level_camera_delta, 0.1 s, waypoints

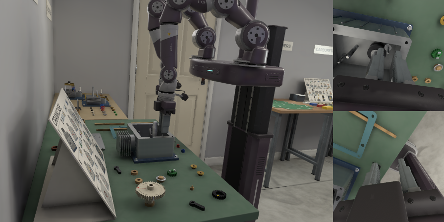R 7 295 1331, 1 100 0, 50 0 86, 40. L 14 310 1006, -1 100 0, 35 0 -94, 21. Base. Camera 426, 2 23 97, 100 -8 0

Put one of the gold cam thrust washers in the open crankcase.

R500500500 L515485488500500499525 B501501500
